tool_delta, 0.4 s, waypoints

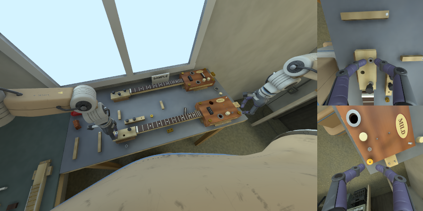R 506 542 319, 0 100 0, 21 0 98, 25, tips 0 -21 146, 0 21 146. L -243 590 193, -1 100 0, -27 0 96, 18, tips 0 18 145, 0 -16 146. Base. Head -14 57. Camera 646, 0 84 54, 100 0 0

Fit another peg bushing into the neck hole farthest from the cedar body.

R500500500500500500501t500500500i500500500 L500499496500500500503t500500500i500497501 B500500500 E500500
